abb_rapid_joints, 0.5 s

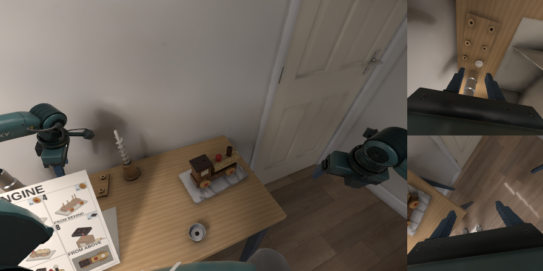R joints 52 46 -56 101 52 -86 -133, 527 -241 982, 33 0 -94, -3 -100 0, 90. L joints 43 86 -63 93 -110 78 -42, 347 580 947, -9 28 -96, -81 -58 -9, 47. Torso joints 496. Base. Head 17 41. Camera 109 25 1432, 72 22 -66, 29 -96 0
T_ROB_R: MoveAbsJ [51.9,45.7,-55.8,101.1,51.7,-85.6,-133.4], vmax, fine, tool0;
T_ROB_R: g_MoveTo 90.4;
T_ROB_L: MoveAbsJ [42.8,85.9,-62.7,93.0,-110.1,78.4,-42.0], vmax, fine, tool0;
T_ROB_L: g_MoveTo 46.9;
Set_torso [496.3];
Set_base [0.0,0.0,0.0];
Set_head [17.1,41.4];

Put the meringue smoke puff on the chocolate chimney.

T_ROB_L: MoveAbsJ [37.4,79.4,-66.8,83.7,-114.0,75.3,-44.9], vmax, fine, tool0;
